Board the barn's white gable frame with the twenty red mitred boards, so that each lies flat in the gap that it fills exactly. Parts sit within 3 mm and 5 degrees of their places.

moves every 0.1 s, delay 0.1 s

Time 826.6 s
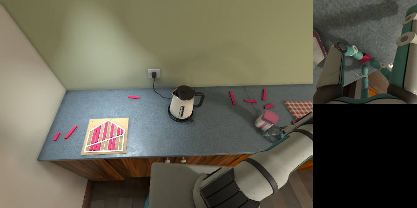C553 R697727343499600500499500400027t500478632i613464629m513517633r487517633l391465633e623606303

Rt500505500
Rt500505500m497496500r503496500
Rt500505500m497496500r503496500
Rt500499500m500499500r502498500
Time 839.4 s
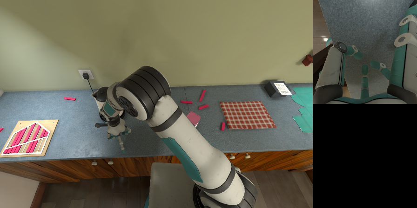C553 R449711351499600500574501567027t500478632i611464631m513518632r487518632l388464630e497566311

R555499532501480500500
R555499533501478500500
R555499533500477500500
R554499533500476500500
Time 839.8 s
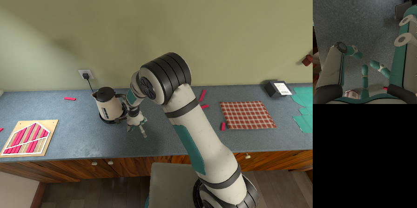C553 R473711366498600500550501586027t500478632i611464631m513518632r487518632l388464630e509564319

R553499533501476500500
R554499533501475500500
R554499534501474500500
R554500534501474500500
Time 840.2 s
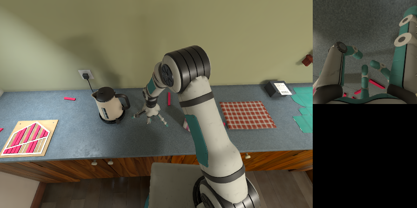C553 R496711380497600500516501599027t500478632i611464631m513518632r487518632l388464630e522566327

R554499534501475500500
R554499533500475500500
R554499533500475500500
R554499533501475500500
